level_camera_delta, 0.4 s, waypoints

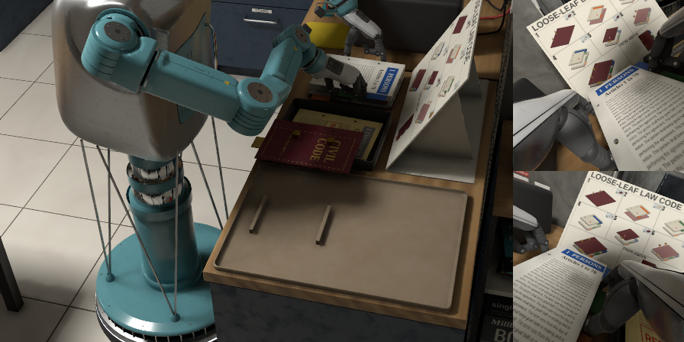R 165 1111 1659, 18 93 33, 93 -4 -38, 36, tips 12 11 125, 14 82 125, 7 44 73. L 222 1115 1805, -4 98 -20, -93 3 36, 56, tips 12 2 124, 12 -96 125, 6 -44 73. Base. Camera 1143, -3 63 78, 100 5 0

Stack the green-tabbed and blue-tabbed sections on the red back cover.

R500504503500500500499t504501500i501499500m500500501 L498505496499501500499t504500500i503502501m500500500 B500500500
